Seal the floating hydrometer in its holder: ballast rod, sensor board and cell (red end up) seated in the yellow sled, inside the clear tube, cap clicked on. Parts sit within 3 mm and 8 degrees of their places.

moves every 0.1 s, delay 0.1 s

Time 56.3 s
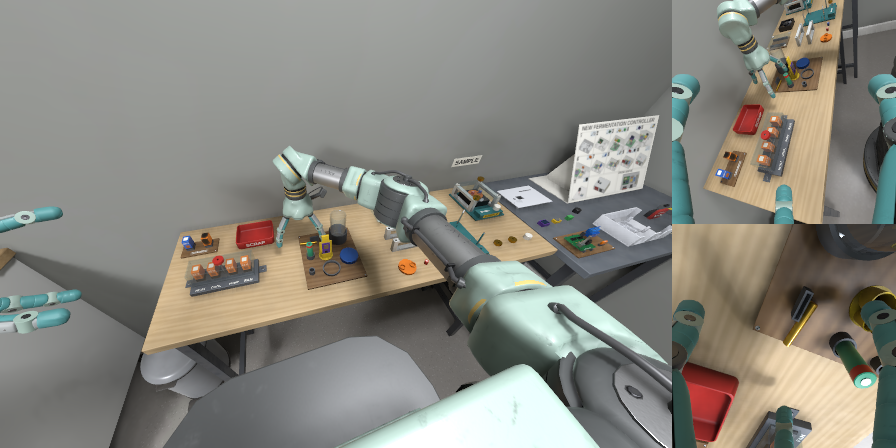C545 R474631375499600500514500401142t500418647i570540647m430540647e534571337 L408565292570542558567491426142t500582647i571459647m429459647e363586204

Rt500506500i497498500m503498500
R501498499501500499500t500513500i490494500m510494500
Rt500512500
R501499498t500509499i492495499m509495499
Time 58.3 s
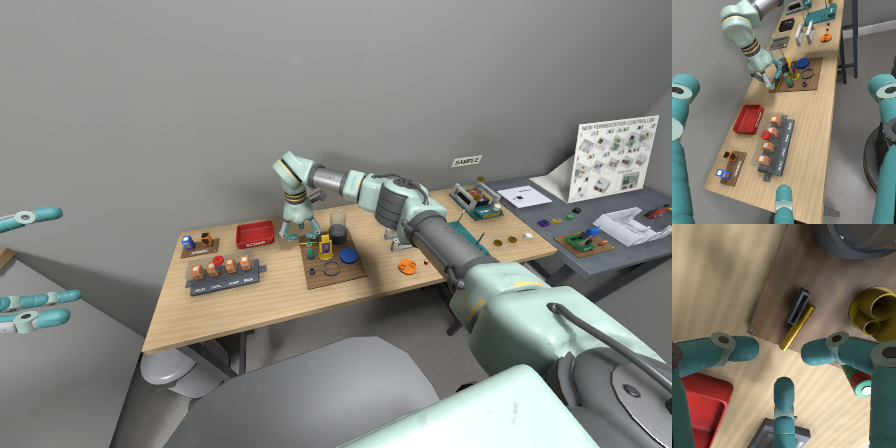C545 R474633373500600501514500401032t500472633i519511633m481511633e535573337 L408565292570542558567491426142t500582647i571459647m429459647e363586204

R502502498t500505500i498499500
R502502497t500505500
R502502497t500503499i498499499m503499499
R502502497t500507496i491495494m509495494
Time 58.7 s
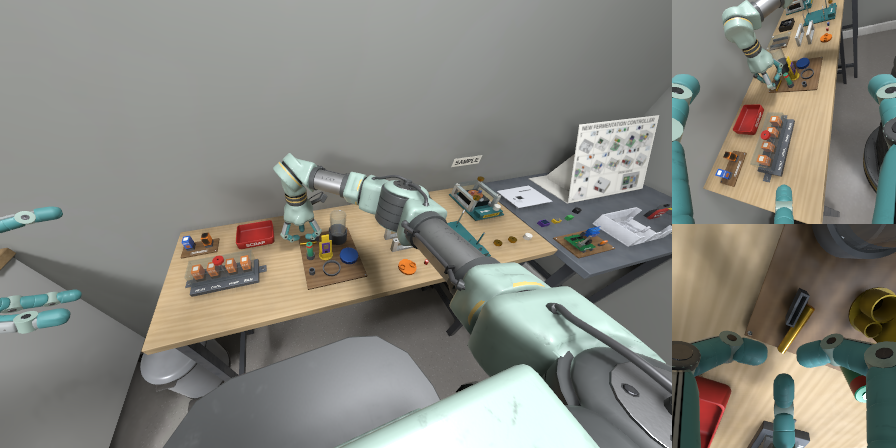C545 R474634373500600501514501401025t500477633i517510633m483509633e535573337 L408565292570542558567491426142t500582647i571459647m429459647e363586204

R502503498t500501499i498498499m502499499
R503503498t500505498i494496497m505497497
R503503498t500499502i504503503m495503503
R503503497i504503503
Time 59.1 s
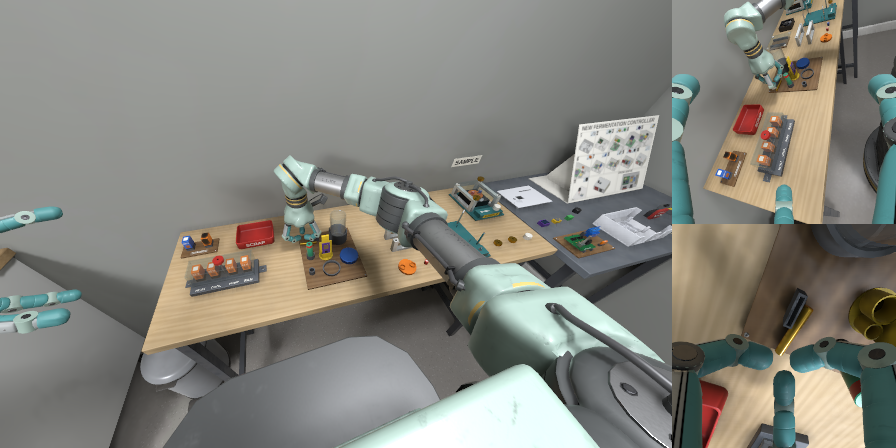C545 R475636373500600501514501401013t500483630i511506630m489507630e536574337 L408565292570542558567491426142t500582647i571459647m429459647e363586204

R502503497t500498502i505503503
R502503497
R502503498
R502503498
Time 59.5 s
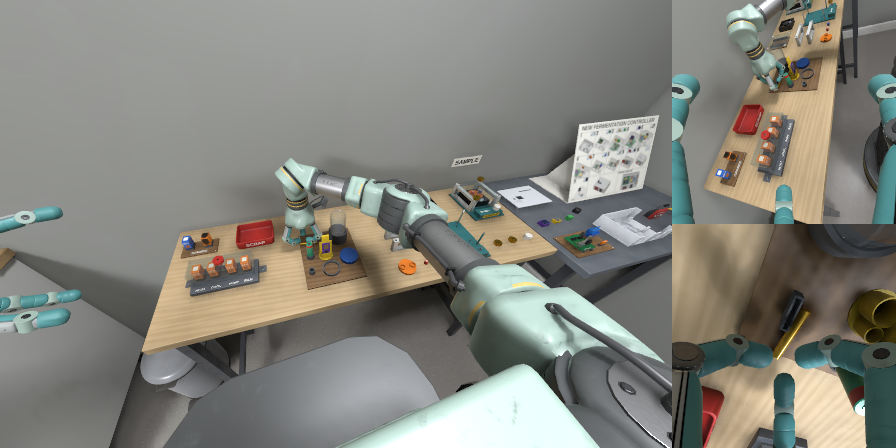C545 R475637372500600501514501401021t500481632i516509633m484509632e536575337 L408565292570542558567491426142t500582647i571459647m429459647e363586204

R502502498
R502501498
hold
hold
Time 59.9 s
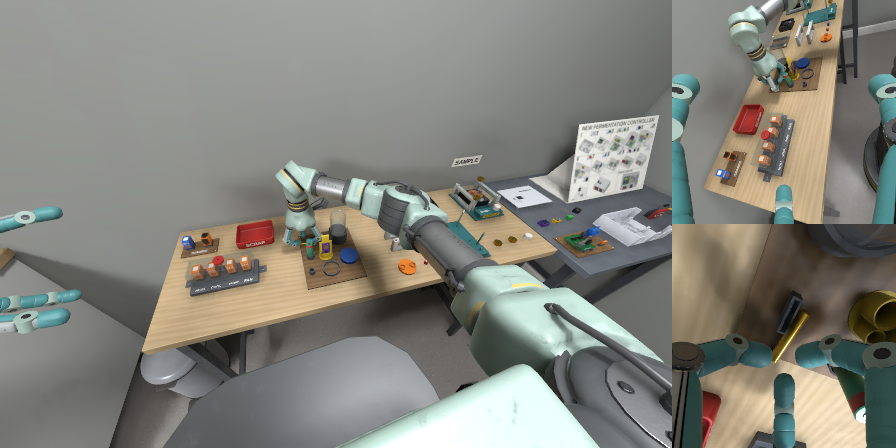C545 R475639372500600501514501401022t500481632i516509633m484509632e537576337 L408565292570542558567491426142t500582647i571459647m429459647e363586204

hold
R502503499
R502506498499500501500
R502509498
R502508499
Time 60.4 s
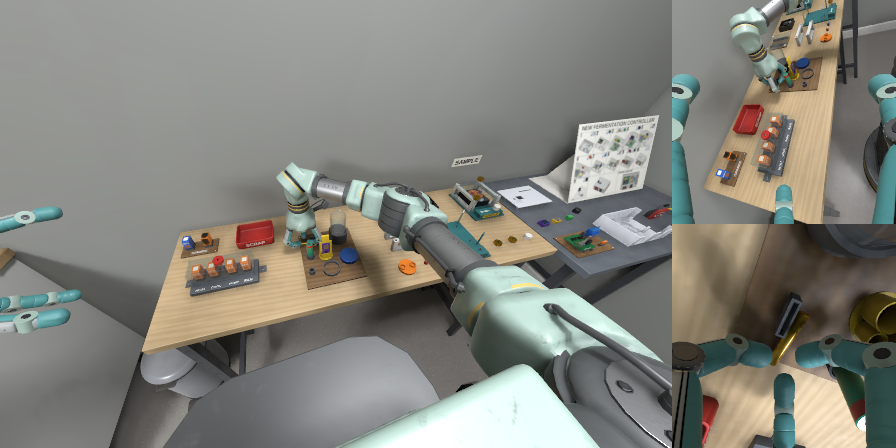C545 R475640371500600500514500401022t500481632i516509633m484509632e537577336 L408565292570542558567491426142t500582647i571459647m429459647e363586204

R501508499
R501507499
R501507499
R501505499
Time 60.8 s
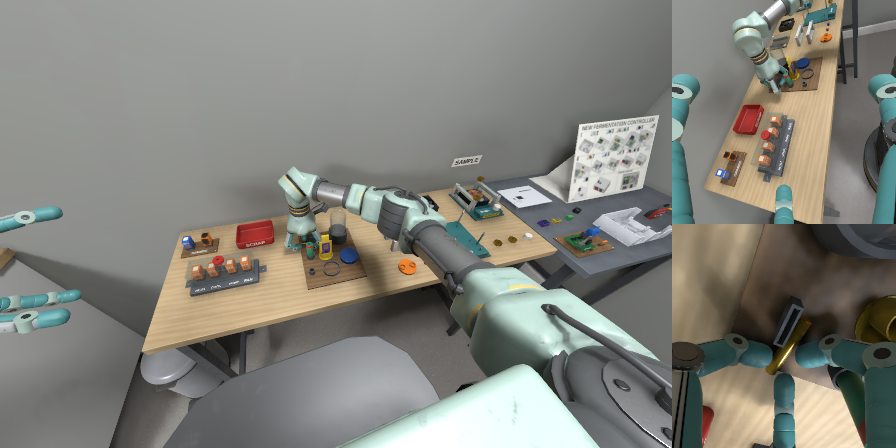C545 R475644371500600500514500401022t500481632i516509633m484509632e537579336 L408565292570542558567491426142t500582647i571459647m429459647e363586204

R501504499
hold
hold
hold
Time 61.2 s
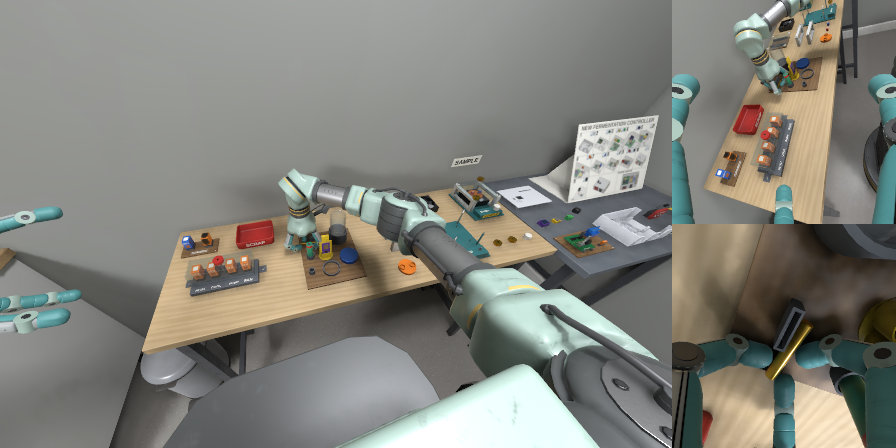C545 R475644372500600500514500401022t500481632i516510632m484509632e536580336 L408565292570542558566491426142t500582647i571459647m429459647e363586204

Rt500504500i497498500m503498500
Rt500505500i496498500m504498500
hold
Rt500501501i496498501m504498501
Rt500498501i497498501m503497501
